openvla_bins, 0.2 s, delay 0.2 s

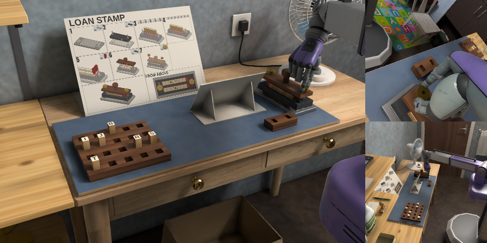R 366 -107 1136, -1 87 50, -63 38 -68, 6, tips 15 29 122, 16 65 123, 6 35 83, -8 30 75, -17 31 67. Base. Camera 566, 1 -87 -50

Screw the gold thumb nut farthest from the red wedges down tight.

128 129 127 127 169 151 0 128 128 128 128 128 128 128 128 126 128 127 126 128 127 126 128 128 128
